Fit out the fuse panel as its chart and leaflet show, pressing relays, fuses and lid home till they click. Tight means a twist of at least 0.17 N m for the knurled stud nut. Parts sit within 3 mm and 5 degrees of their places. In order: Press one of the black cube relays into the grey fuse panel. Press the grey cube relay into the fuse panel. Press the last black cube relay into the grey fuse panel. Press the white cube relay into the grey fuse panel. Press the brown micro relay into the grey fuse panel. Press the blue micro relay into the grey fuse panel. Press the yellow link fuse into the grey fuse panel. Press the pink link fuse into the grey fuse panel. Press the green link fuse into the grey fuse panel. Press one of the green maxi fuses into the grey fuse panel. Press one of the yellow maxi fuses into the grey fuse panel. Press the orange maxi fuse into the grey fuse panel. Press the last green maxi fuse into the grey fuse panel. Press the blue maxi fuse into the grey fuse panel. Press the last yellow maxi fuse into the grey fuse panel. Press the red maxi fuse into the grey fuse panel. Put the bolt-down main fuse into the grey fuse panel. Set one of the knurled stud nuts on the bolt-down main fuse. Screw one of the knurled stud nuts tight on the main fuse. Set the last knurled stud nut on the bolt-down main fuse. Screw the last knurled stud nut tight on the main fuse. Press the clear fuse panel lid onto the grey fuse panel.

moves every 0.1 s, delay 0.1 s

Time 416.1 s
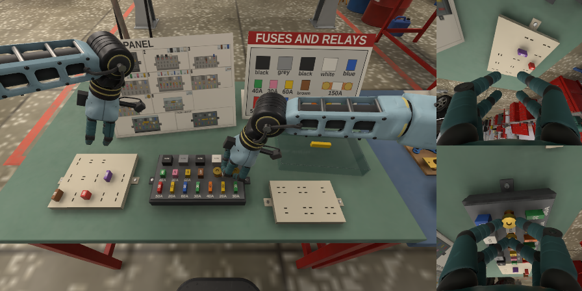C552 R505620323469595502492500400018t516483629i519517630m481505626r481493626e592551295 L419597335453587483535500406025t519520631i519479631m481479631r481520631e396536287 E500552

Rt500496500i500504500m500504500r500496500
Rt501493500i500506500m500512502r500490502
Rt502492501i500507500m500515503r500487503
Rt502496501i500505501m500514504r500487504
R500499499m500511503r500490503
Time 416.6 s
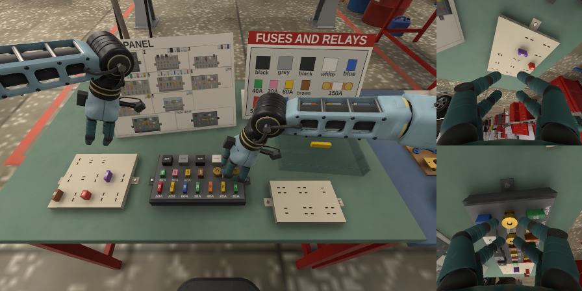C552 R505621323469595502491500400034t518474630i519525630m481519629r481481629e592551294 L419597335453587483535500406025t519520631i519479631m481479631r481520631e396536287 E500552

Rt501500501
Rr500496501
R501494499i500502501m500502501
R504485500m500502501
R514480504500500498500
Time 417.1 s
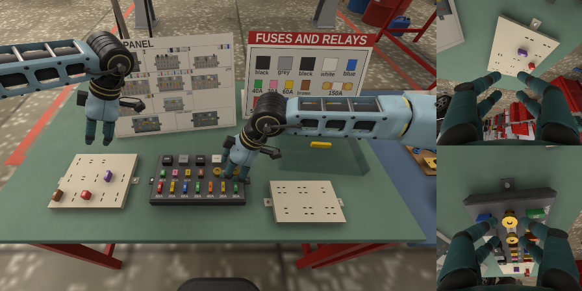C552 R506619323469595503491500400036t519474631i519526631m481525631r481475631e593551294 L419597335453587483535500406025t519520631i519479631m481479631r481520631e396536287 E500552

R530481509500501496500
R546487514500501494500
R557492518499501493500i500499500
R562496520499501493500
R564499520499501492500
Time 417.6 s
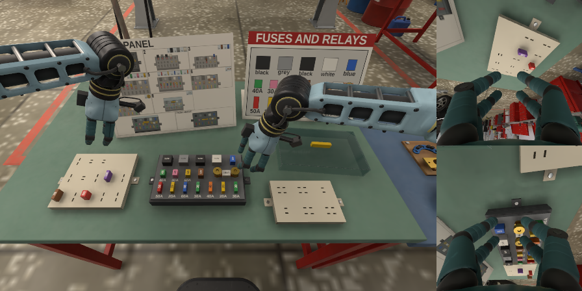C552 R522614329476597502490500400036t519474631i519526631m481526631r481474631e600548288 L419597335453587483535500406025t519520631i519479631m481479631r481520631e396536287 E500552

R564499521499501492500e518497483
R564500521499501491500e515496485
R564499521499501491500
R565500521499501491500
R565500521500501491500
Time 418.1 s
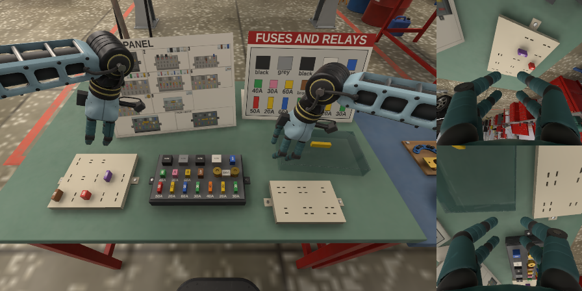C552 R547614338486599501489500401035t519474631i519526631m481526631r481474631e607548282 L419597335453587483535500406025t519520631i519479631m481479631r481520631e395536287 E500552

R565500521500501491500
R564500520499501491500
R561500519499501492500
R554502517499501493500
R543506513500501494500
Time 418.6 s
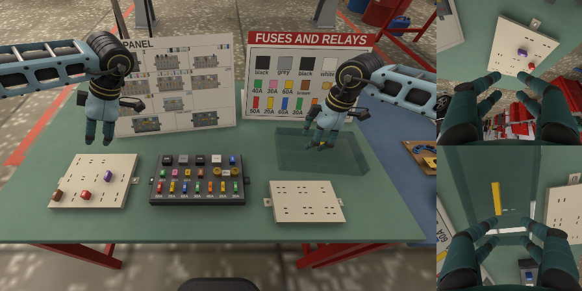C552 R572614346496600500488499401035t519474631i519526631m481526631r481474631e610548278 L419597335453587483535500406025t519520631i519479631m481479631r481520631e395536287 E500552

R529507508
R516505504
hold
hold
R500500499500500499500
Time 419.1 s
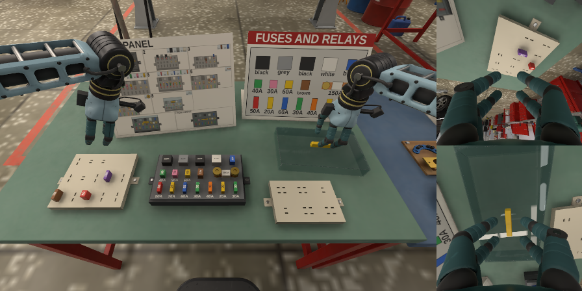C552 R580616349499600500487500401035t519474631i519526631m481526631r481474631e610549278 L419597335453587483535500406025t519520631i519479631m481479631r481520631e395536287 E500552

hold
R500501499
R500507500500498499500
R499515500500496499500
R499520500e495503506
